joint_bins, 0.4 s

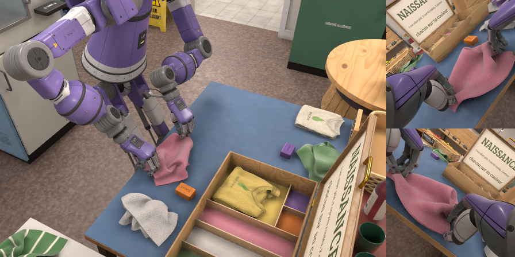R joints 43 93 -91 123 -34 -32 115, 274 -362 816, 8 0 -100, 99 8 8, 20, tips 15 29 124, 21 64 125, 4 65 125, -13 64 122. L joints 50 -1 -87 101 -4 -90 71, 301 -174 829, 0 0 -100, -95 31 0, 0, tips 15 -44 122, 22 -59 125, 3 -58 125, -13 -52 122. Torso joints 486. Base. Camera 765 -1006 1699, -33 67 -66, 89 45 0

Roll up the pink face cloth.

128 127 129 128 130 128 126 0 131 154 115 127 112 121 128 119 124 128 126 128 128 128 128 128 128 128 128 0 128 128 128 128 128 128 128 128 128 128 128 128 128 128 128 128
